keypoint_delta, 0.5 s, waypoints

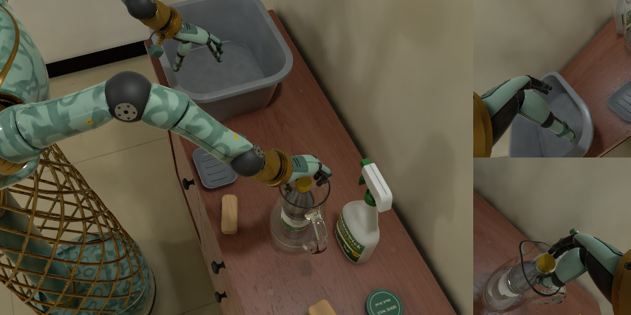R 129 822 486, 14 99 6, 95 -15 29, 46, tips 13 10 105, 18 68 106, 3 68 105. L -86 797 782, 0 100 0, -94 0 -34, 81, tips 13 10 103, 18 -89 104, 3 -89 105. Camera 1042, 0 83 55, 100 0 0

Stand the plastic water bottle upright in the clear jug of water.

R497475499493501499506499503t500496500i500504500m500504500 L500500500
